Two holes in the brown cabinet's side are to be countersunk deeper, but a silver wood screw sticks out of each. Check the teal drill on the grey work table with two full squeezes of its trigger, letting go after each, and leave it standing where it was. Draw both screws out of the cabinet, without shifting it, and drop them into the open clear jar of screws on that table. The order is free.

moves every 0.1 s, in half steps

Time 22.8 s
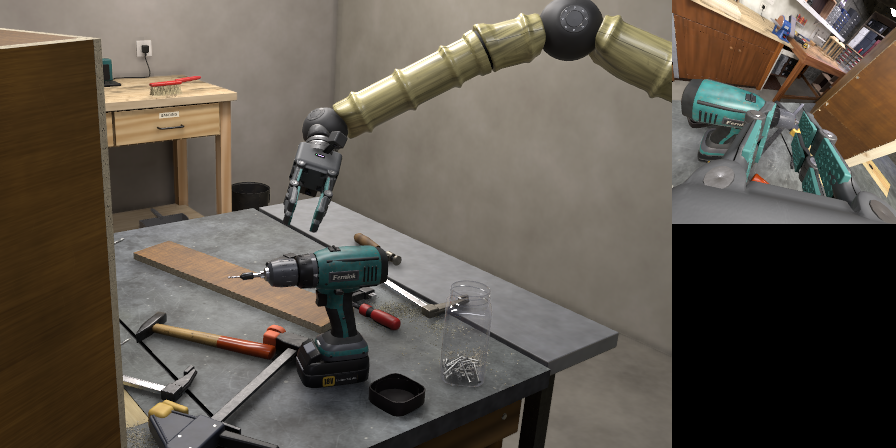C519 R489599550485541410404470503034e605526602

R474448456519524520500
R473454446519524520500
R473464437521522522500
R470472431521524522500
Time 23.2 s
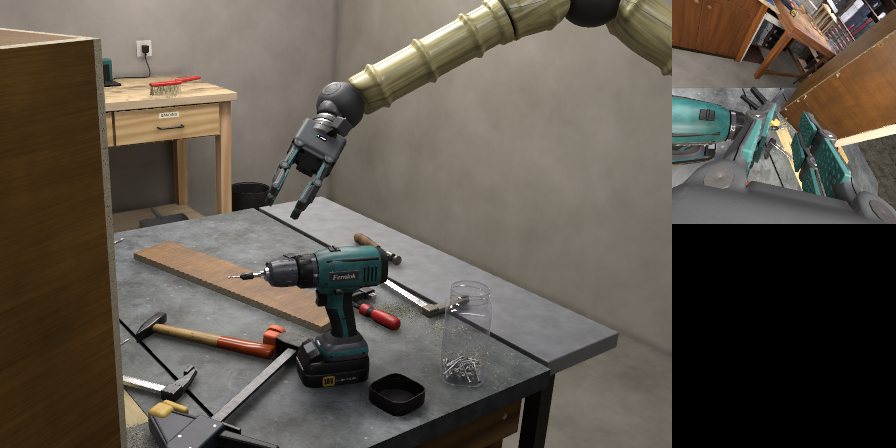C519 R482590538462549422412454513034e611511596

R468478426518524522500
R466480421518524522500
R466482419519524520500
R466482419519522520500
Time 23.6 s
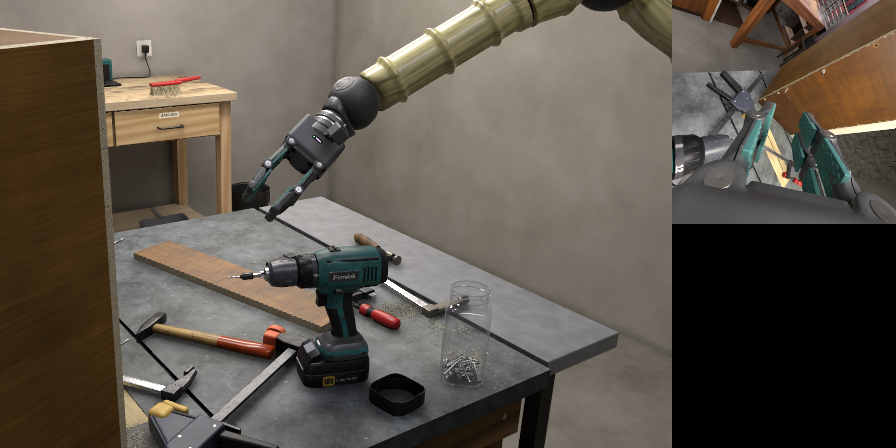C519 R474585522441551437424438520034e613503585

R468480417518522522500
R469482419518524522500
R468484420519524523500
R466484421519524523500
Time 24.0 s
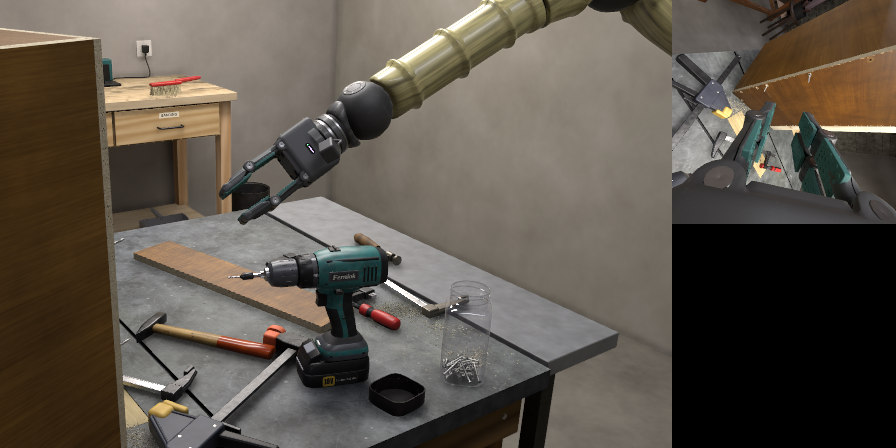C519 R467580505423547457440423522034e611503575

R463484424518524522500
R462486426518522522500
R455494430517522520500
R446502438515520519500
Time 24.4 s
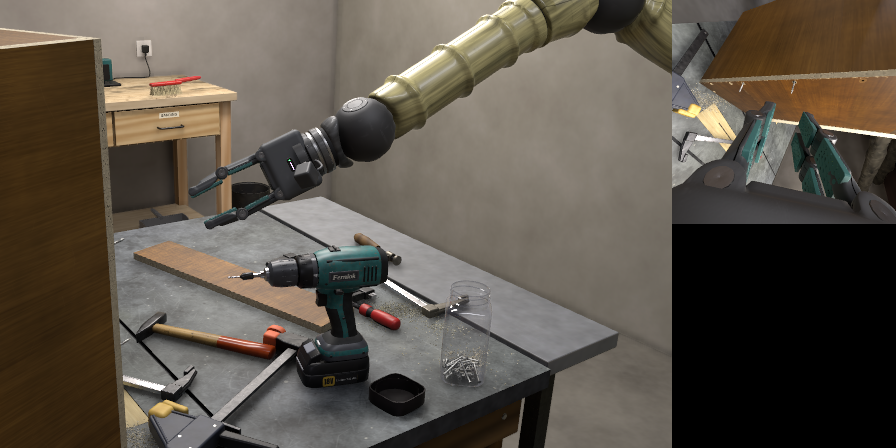C519 R458578490411539476456412520034e606511562

R435512446510512513500
R427520456
R438520470499500501500
R459514481
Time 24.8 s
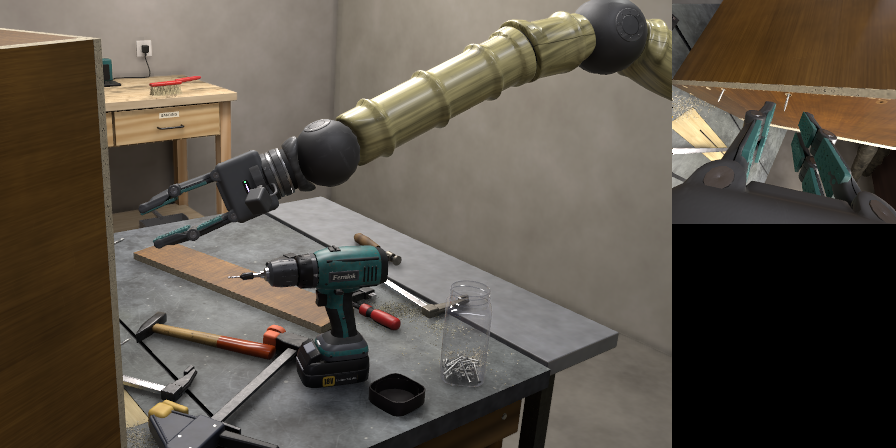C519 R444581482409537481460410519034e601524542

R480506491
hold
R499500499499500501500
hold
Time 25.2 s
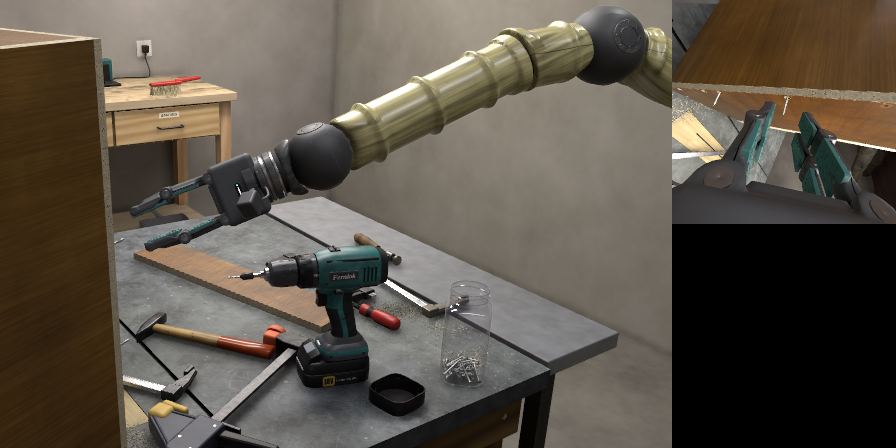C519 R443581481409536481461410519034e600528540

hold
R501498499
hold
R494502497500500500484
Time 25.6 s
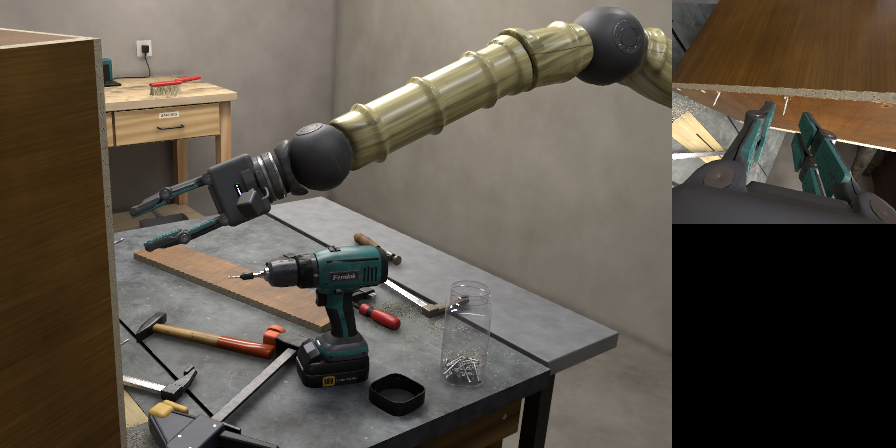C519 R443581481409536481461410519033e600528540

R482508495
R470514492
R465514492500502500500
R466514494499502499500
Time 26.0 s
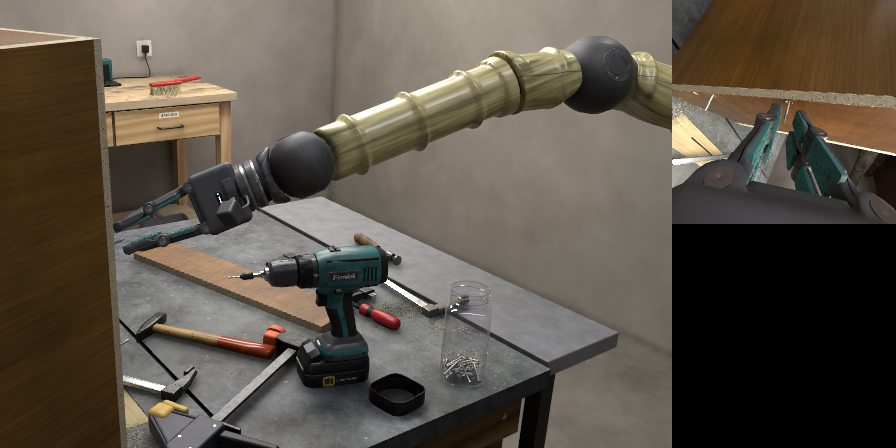C519 R436584480409537481460411520018e597538537

R470512495499502499500
R482508498
R493504498501500501500
R500496497
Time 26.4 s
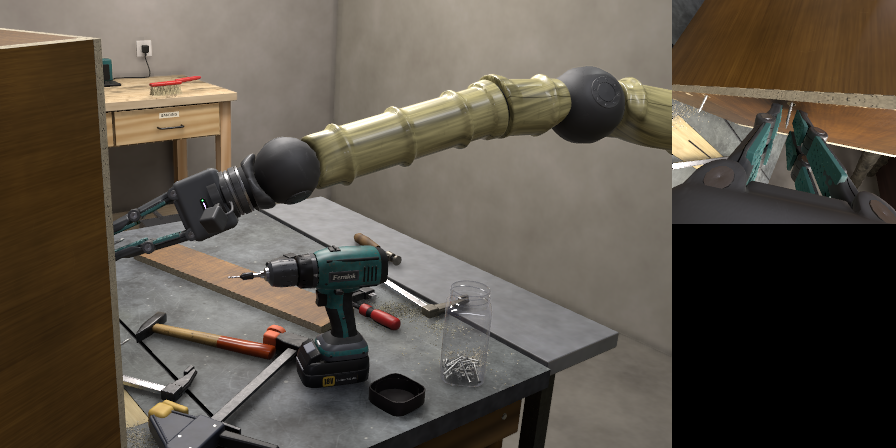C519 R432586479409537482459411520018e595549536

hold
R501498499500500500482
R500500500
hold
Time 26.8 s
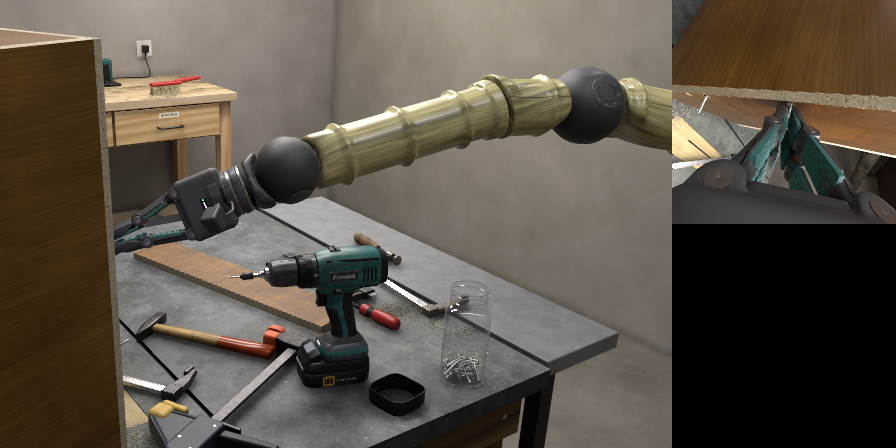C519 R433586479409537482459411520002e595550535

hold
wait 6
R501496501
hold
hold
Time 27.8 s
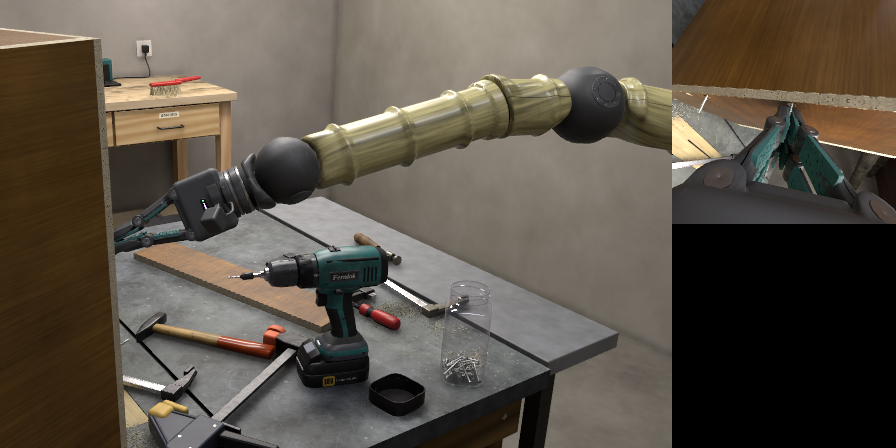C519 R432586479409538482459411519001e595549536

R501494501504498502500
R500494503511496503500
R500492503520492503500
R498490504525488506500
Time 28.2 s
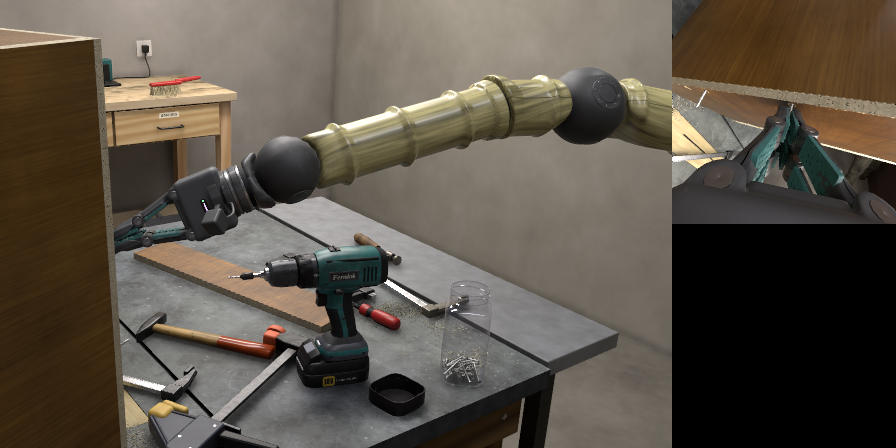C519 R432586479409537483460409511001e595550535

R498488504528486506500
R498488504530486505500
R498488504531486503500
R498488504531488503500
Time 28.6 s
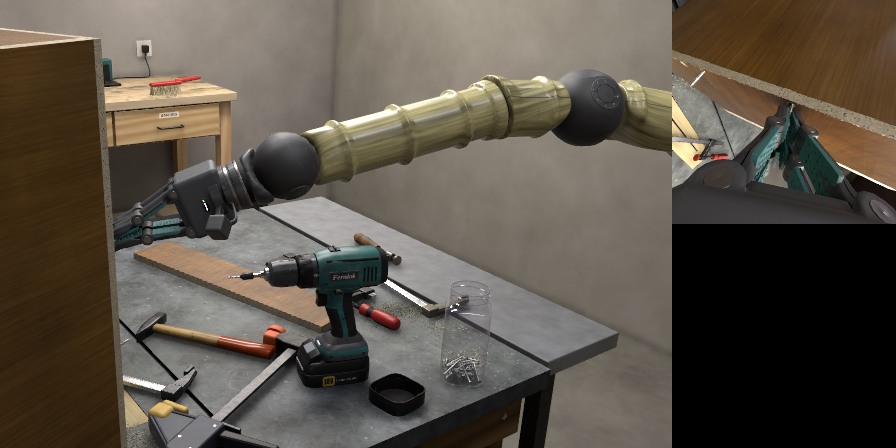C519 R432584479409537482465407490001e595551536

R500490503528488503500
R500490503525490503500
R500490503523492503500
R500492503520492500500
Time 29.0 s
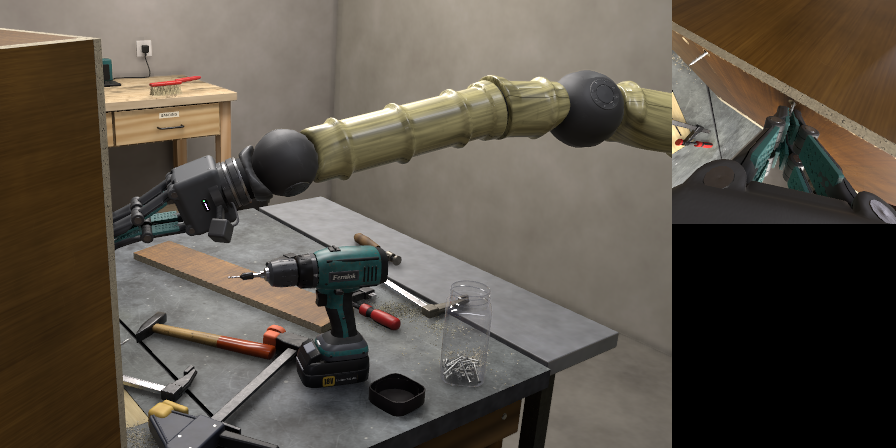C519 R431583480408536482470409473002e595551536

R501492501516494499500
R501492501511498500500
R501492501511498500500
R503492500510498499500
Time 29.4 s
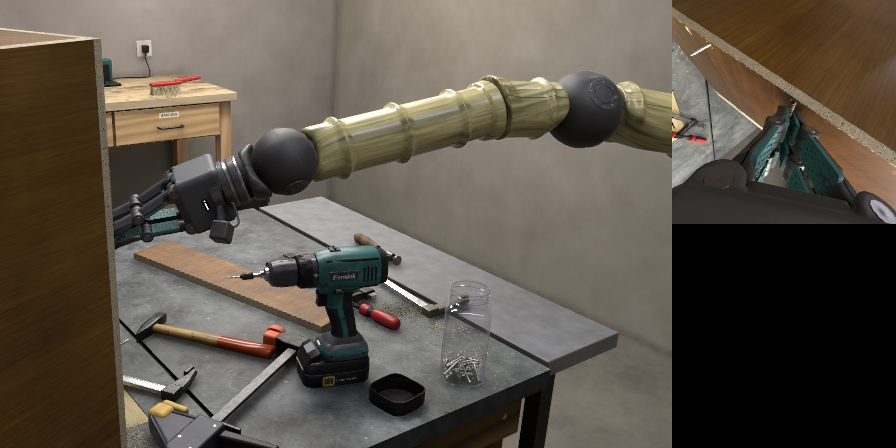C519 R431583480408536482472410466003e594551536

R503494500509498497500
R503494500509498497500
R503492500510498499500
hold
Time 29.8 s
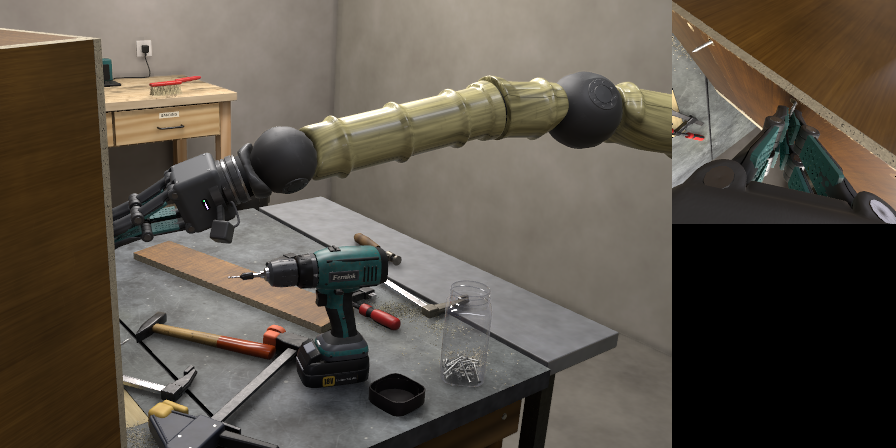C519 R431582480409536481472411463003e594552536

hold
R503494500507500499500
hold
R503494500507498499500
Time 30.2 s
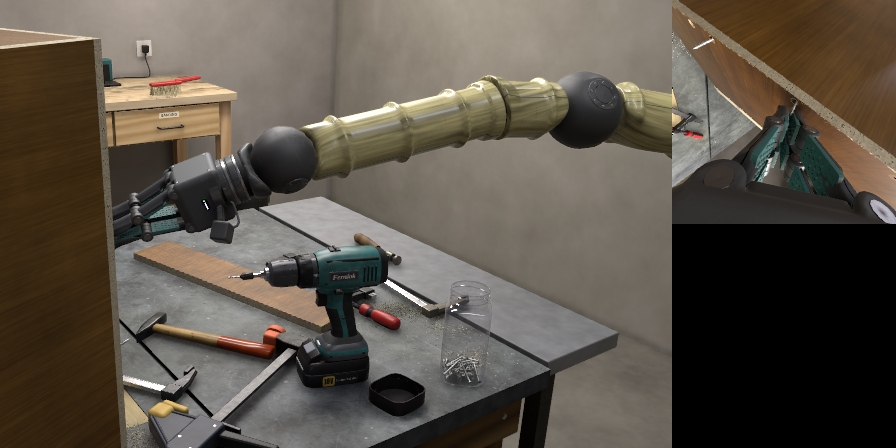C519 R431582480409536482473412462003e594552536

hold
R504492499
R504492499507500499500
hold
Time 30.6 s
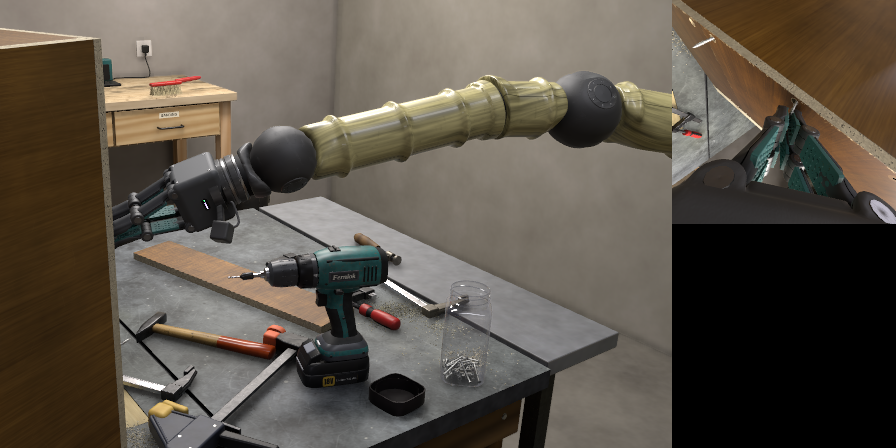C519 R431582480409536481473412461003e594551536

R504492499507500499500
hold
R504492499507498499500
hold
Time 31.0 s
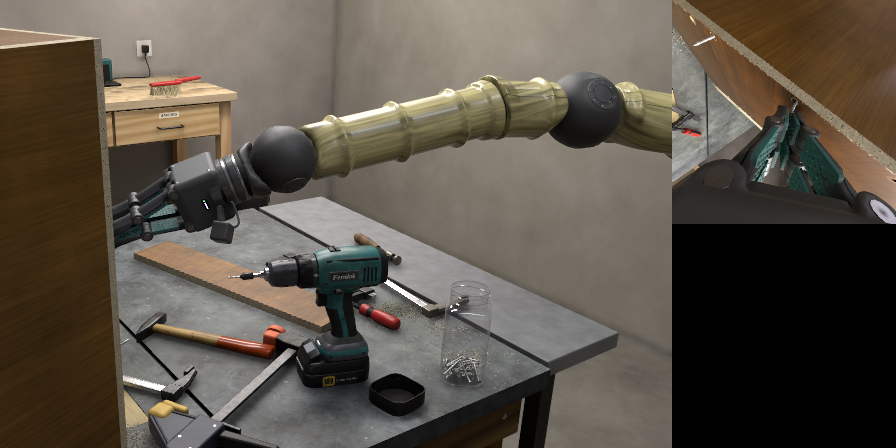C519 R431582480409536481474413459003e594552536

hold
R506492500507500499500
hold
hold
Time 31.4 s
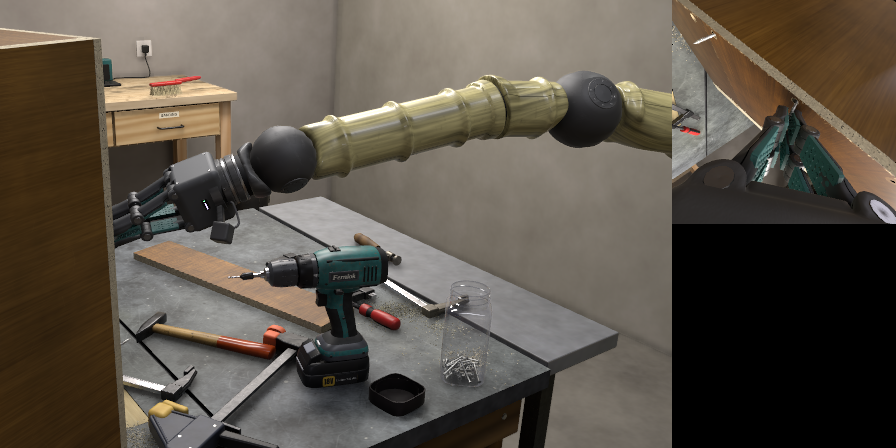C519 R431582480408536482474413458003e594551536

R504492499507498499500
hold
hold
R504492502507500499500
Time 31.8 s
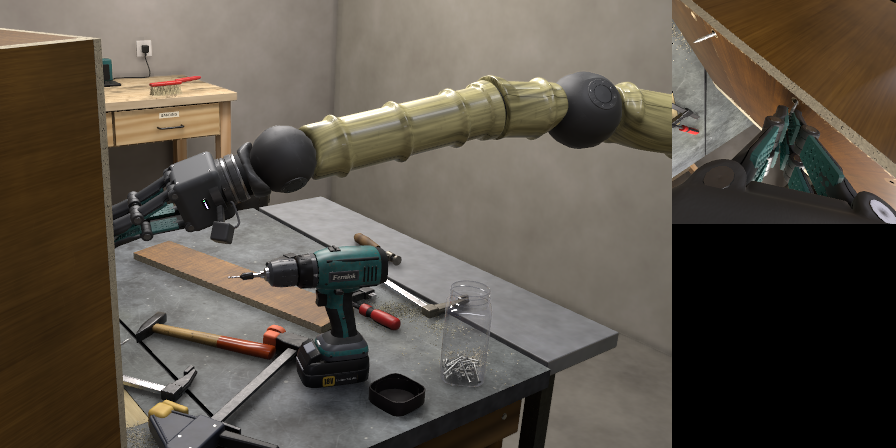C519 R431582480409536481475413457003e594552536

hold
R504492502507498499500
hold
R506490500
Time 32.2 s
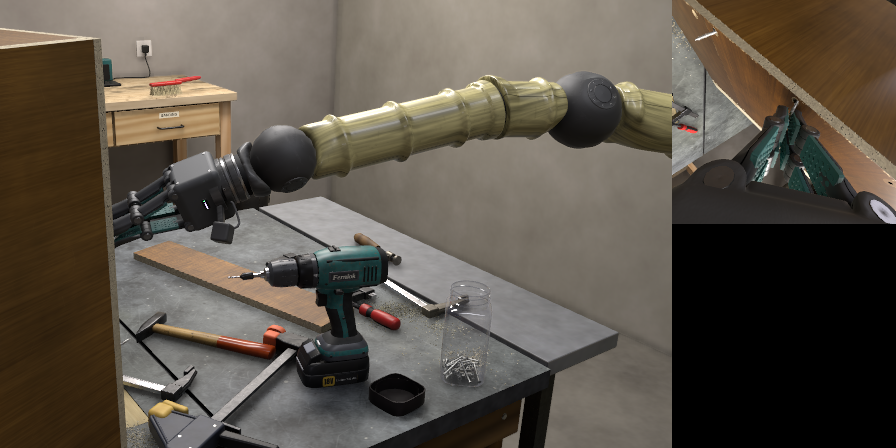C519 R431582480409536481475414456003e594551536

R506490500507500499500
hold
R506490500507498499500
hold
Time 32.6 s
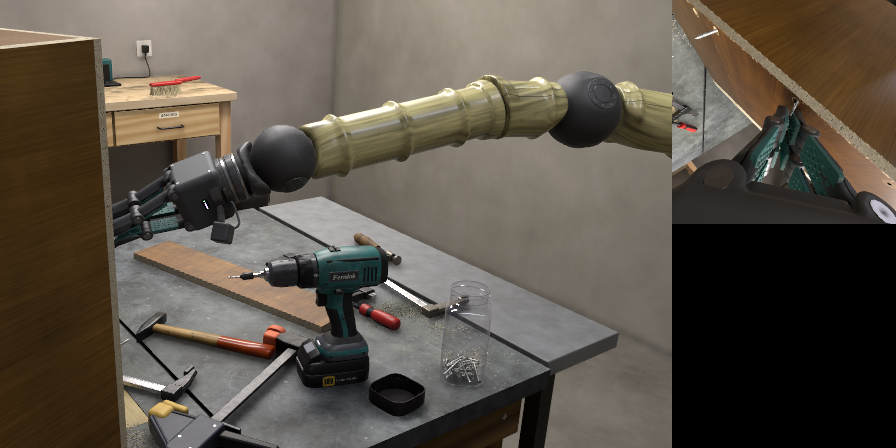C519 R431582480408536481476414454003e594551536

hold
R504490502506500497500
hold
hold
